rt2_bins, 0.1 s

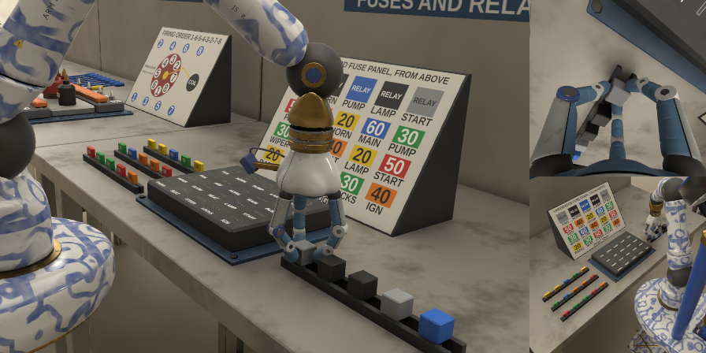R 402 -266 914, 0 0 -100, 100 0 0, 26, tips 0 -20 145, 20 10 146, -19 10 146. Base. Camera -113 -846 1258, 58 76 -29, 80 -60 3

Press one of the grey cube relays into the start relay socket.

0 128 128 128 128 128 128 234 128 127 128 129 128 129 127 129 129 128 128 128
